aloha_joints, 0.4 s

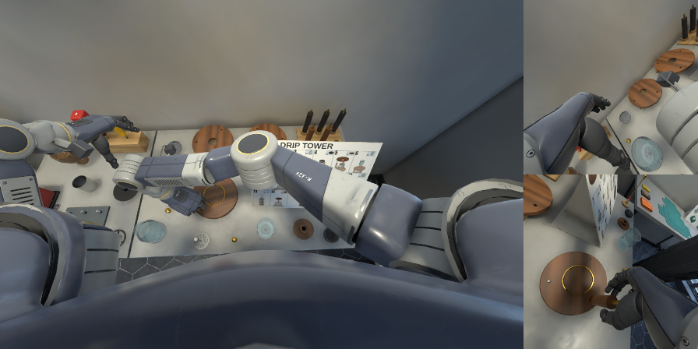R joints -52 68 -82 30 77 -96 -167, 285 231 134, 9 24 -97, -35 -90 -26, 30, tips 15 24 125, 24 70 125, 6 69 125, -10 40 66, -21 39 59. L joints 97 48 -67 114 66 -84 -15, 401 371 312, 5 -1 -100, -96 27 -6, 96, tips 15 12 123, 21 -106 124, 4 -106 125, -13 -107 122, -28 -104 102. Torso joints 709. Base. Head -3 66. Camera 92 0 767, 41 -2 -91, -5 -100 0
[1.691, 0.838, -1.173, 1.998, 1.144, -1.462, -0.257, 1.00, 0.015, 0.012, 0.123, 0.021, -0.106, 0.124, 0.004, -0.106, 0.125, -0.013, -0.107, 0.122, -0.028, -0.104, 0.102, -0.899, 1.193, -1.435, 0.521, 1.348, -1.683, -2.915, 0.31, 0.015, 0.024, 0.125, 0.024, 0.070, 0.125, 0.006, 0.069, 0.125, -0.010, 0.040, 0.066, -0.021, 0.039, 0.059, 0.709, 0.000, 0.000, 0.000, -0.051, 1.150]

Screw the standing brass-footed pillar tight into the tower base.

[1.691, 0.838, -1.173, 1.999, 1.144, -1.462, -0.257, 1.00, 0.015, 0.012, 0.123, 0.021, -0.106, 0.124, 0.004, -0.106, 0.125, -0.013, -0.107, 0.122, -0.028, -0.104, 0.102, -0.898, 1.191, -1.431, 0.519, 1.350, -1.682, -2.901, 0.20, 0.015, 0.030, 0.125, 0.024, 0.064, 0.125, 0.006, 0.064, 0.125, -0.010, 0.040, 0.065, -0.021, 0.038, 0.059, 0.709, 0.000, 0.000, 0.000, -0.050, 1.150]
